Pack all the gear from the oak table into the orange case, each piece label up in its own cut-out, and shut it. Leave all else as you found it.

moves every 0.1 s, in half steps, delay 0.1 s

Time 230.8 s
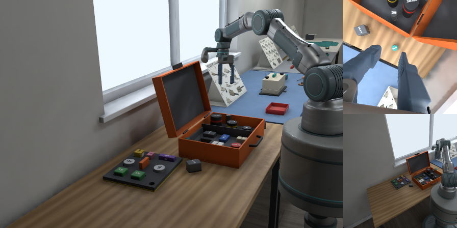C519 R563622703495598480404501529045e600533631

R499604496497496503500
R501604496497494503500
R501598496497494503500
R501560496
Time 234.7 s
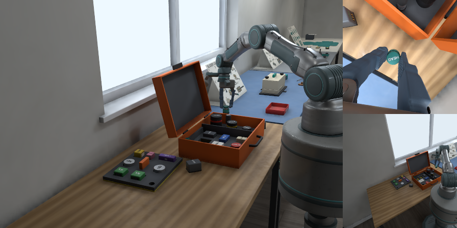C519 R567644701496597477401500516030e600539634

R570438459500484500500
R580462446500484498500
R580482436500486498500
R557494419500486498500
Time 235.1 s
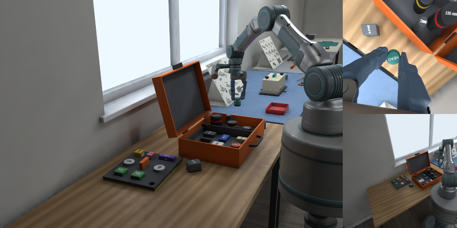C519 R583636690498597478400499504030e609521627

R531496402500484498500
R506498394500484498500
R491498393500486498500
R482498395500486498500
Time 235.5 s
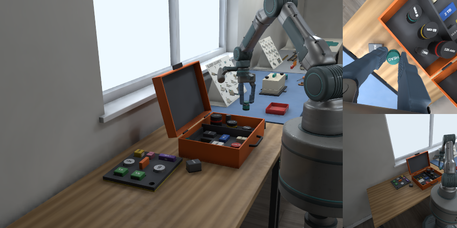C519 R586636668501598479400500493030e609507616

R476496397498484500500
R470496398498484500500
R466498399498486500500
R464498400498486500500
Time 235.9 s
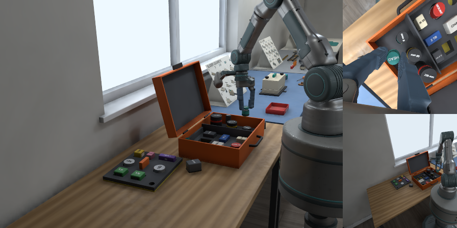C519 R580636647504598479402500481030e605499605

R462496400498486500500
R460496400500486500500
R459498403500486500500
R459498403498486500500
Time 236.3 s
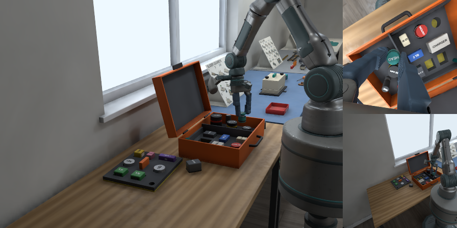C519 R572636625507598480405501470030e599494594

R457498403496486501500
R457500403498486500500
R455502404498486500500
R455506404498486500500
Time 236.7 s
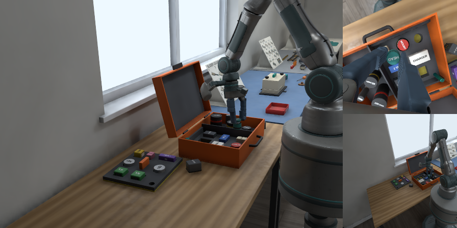C519 R562636604510597480409501460030e592491584

R457514405496486501500
R461532413496484501500
R469544427496486501500
R480530457498492500500
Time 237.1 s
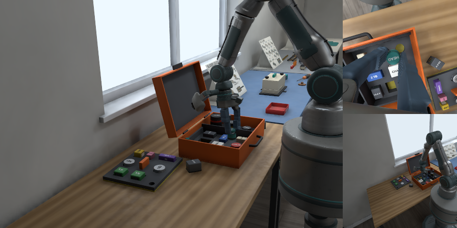C519 R554643586513597480414501449030e582494577

hold
R502498500
hold
hold
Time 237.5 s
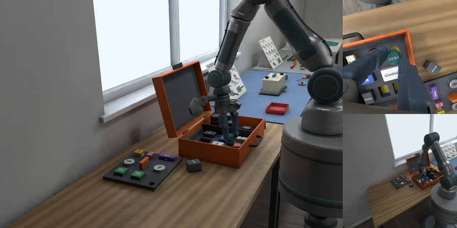C519 R553644584513597480414500448030e581495577

hold
hold
R502498501
hold
hold
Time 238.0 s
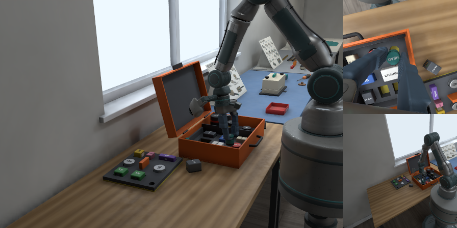C519 R553644584513597480414500448030e580495577

hold
R505524495
R510548489
R506546492
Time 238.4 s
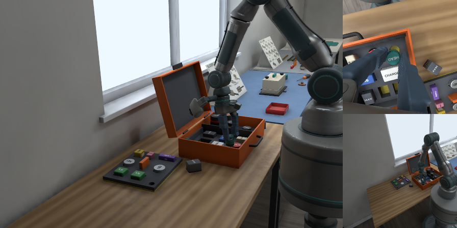C519 R554648584513597480414500448030e577499579

R503530497500500502500
R502522500
R502520500
R500526500
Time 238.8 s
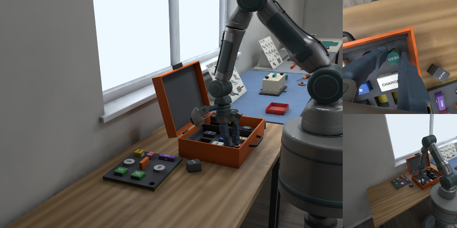C519 R554656583512597479414500449030e573503581

R502530500
R502520500
hold
hold
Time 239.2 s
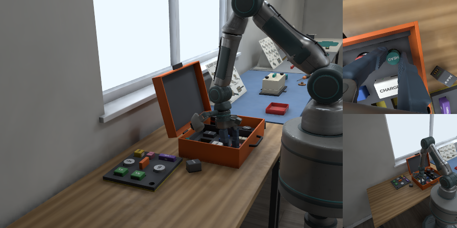C519 R554661583512597479414500449030e570506583

R502500500500500500510
R502500500500500500508
hold
hold
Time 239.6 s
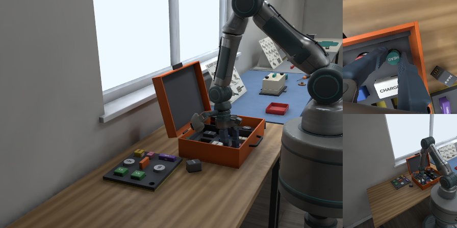C519 R554661583512597479414500449035e570507583

hold
hold
R501492498
R500480498
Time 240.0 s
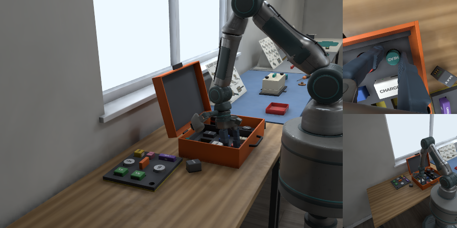C519 R554660583512597479414500449039e570506582

R500452502
R503420512504504501500
R509416537507506503500
R518444570504506501500
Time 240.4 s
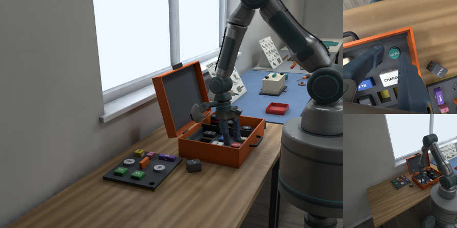C519 R554646587511598482413500451039e580496578

R528474594504506501531
R539492604506506501500
R550498599506508501500
R556500598507508503500
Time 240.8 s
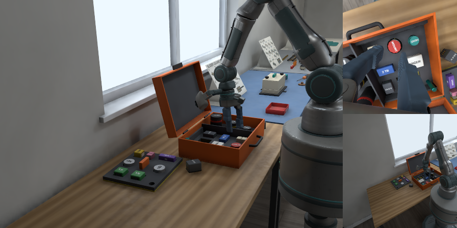C519 R562643608508598484411501455060e589495587

R558500597509506502500
R557500595508506500500
R557500595508506500500
R559500595509506502500
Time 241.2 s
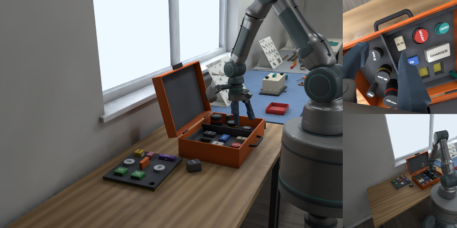C519 R574643629506599489409501460070e598496597

R559500595509508502500
R561500593508508500500
R559500593508506500500
R559502593509506502500
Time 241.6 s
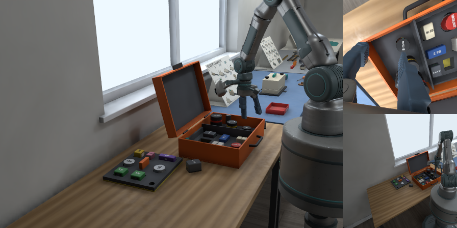C519 R586643649503600493406501465070e606499606

R559508593507508503500
R559512593507508503500
R555524588509506502500
R551540578509506502500
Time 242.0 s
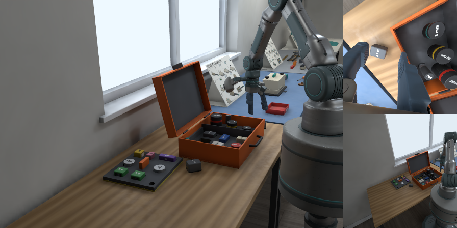C519 R599647670500600497405500470070e614505616

R538540557506506501500
R517522527
hold
hold
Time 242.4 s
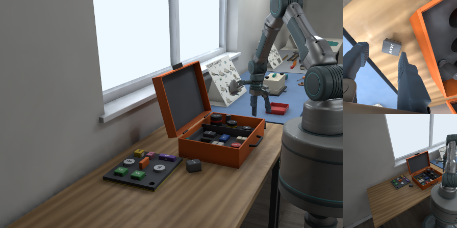C519 R603652677500600500404500472070e616511622

hold
hold
R501498498
R501498496
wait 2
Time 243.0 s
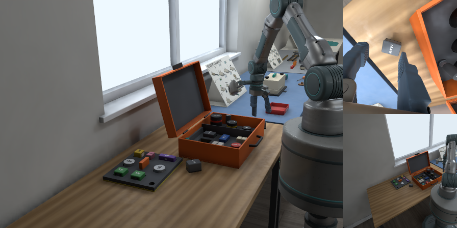C519 R604652677500600500404500472070e616511622

hold
R500526498
R498552499
R496554499
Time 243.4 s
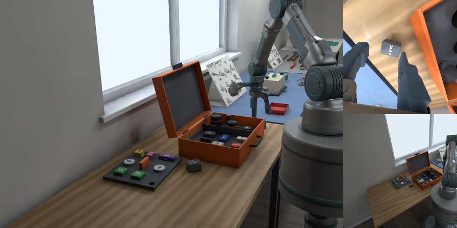C519 R603659677500600500404500472070e615515625

R498538499
R501526496
R501518496
hold
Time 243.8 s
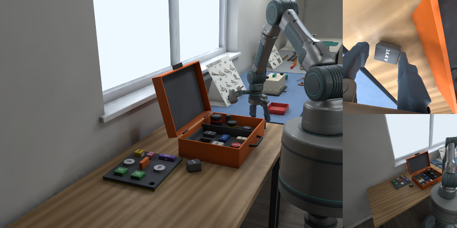C519 R603666677500600500404500472070e614520628

hold
R501496498500500502460
R501498498500500502460
R500498498500500500460
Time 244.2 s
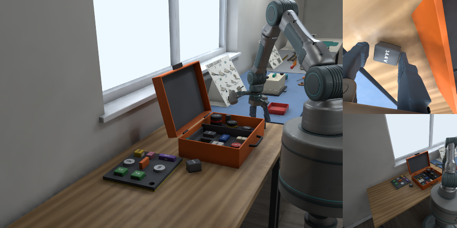C519 R603666677499600500404499472065e615520628

R500498498500500500460
R500496498500500500490
R501496498500500500490
R501498498500500500490
hold
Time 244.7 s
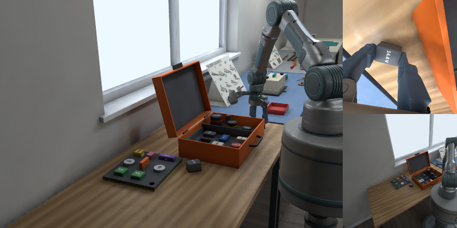C519 R603666677500600500404500472055e615520628

hold
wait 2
R499464496500488500500
R497434495500474500500
R494424493502468500500
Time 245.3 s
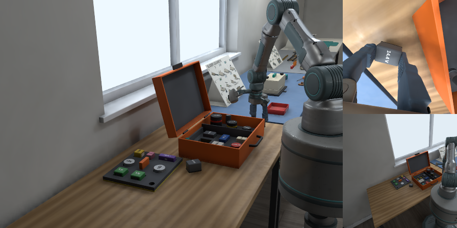C519 R603659677499600500407499463055e615515625

R493434487500466498500
R487438487500464498500
R482442484500464500500
R478446476500464500500
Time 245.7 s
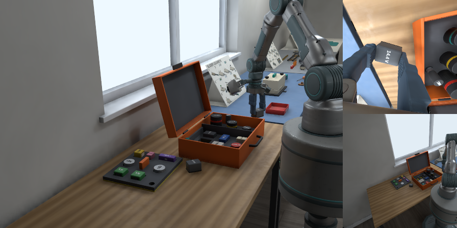C519 R600646675500600501420500439055e615506617

R473450471500464500500
R466456469498464500500
R463462465498464499500
R461468464500464498500
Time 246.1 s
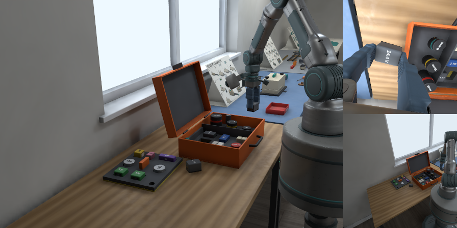C519 R593637668500600500440500420055e613499609

R458472461500464500500
R457478459500464500500
R457482459500464500500
R457488457498464500500
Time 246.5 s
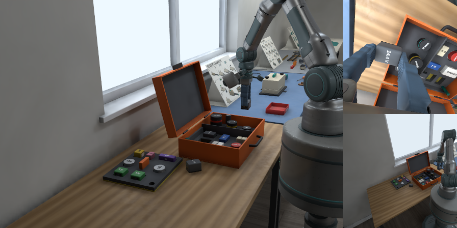C519 R584633660500600500465501406055e609495602

R455488459498464500500
R455492457500464500500
R455494457500464500500
R455494457500464502500
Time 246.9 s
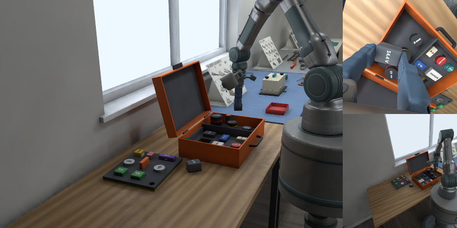C519 R574631651501600500493500400055e604494597

R455496457500464502500
R455498457500464500500
R453498458500464500500
R453498458500464500500
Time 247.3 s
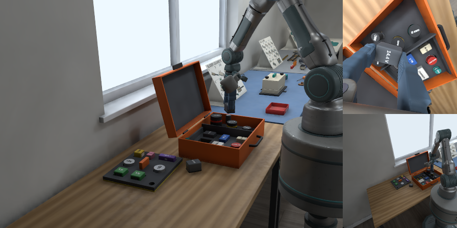C519 R563631642500600500520500402055e599493593

R455500459500464500500
R457502459498464500500
R457504459498466500500
R455506459500466502500
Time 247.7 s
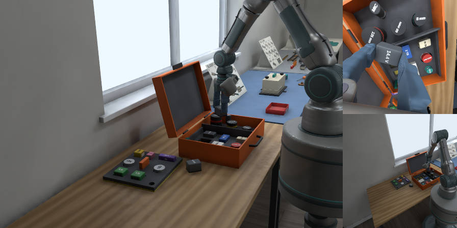C519 R554633634501600500546499411055e594493589

R455508459500464502500
R457512459500464500500
R458516461500464500500
R460524462500464500500
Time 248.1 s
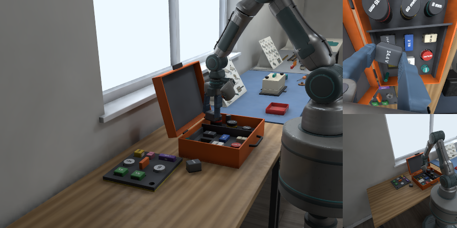C519 R544636625501600500569500428055e587495586

R466532467500464502500
R474540475500464502500
R484544483498466500500
R494528491498480500500
